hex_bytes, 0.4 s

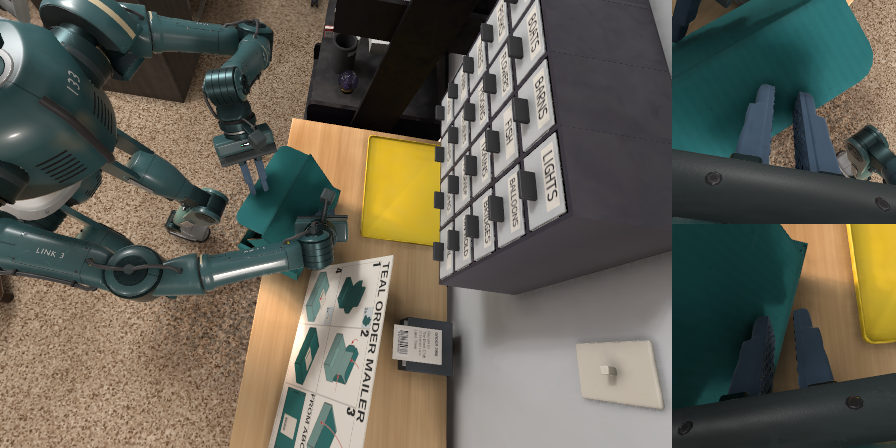R 58 794 321, 14 75 64, 98 -18 -1, 16. L -95 693 340, 22 83 -51, -93 1 -38, 16. Base. Camera 917, 10 93 35, 99 -10 0

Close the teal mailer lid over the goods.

7FA7E2819800800800DAA77785E8A87EA7E3839DA7800800800
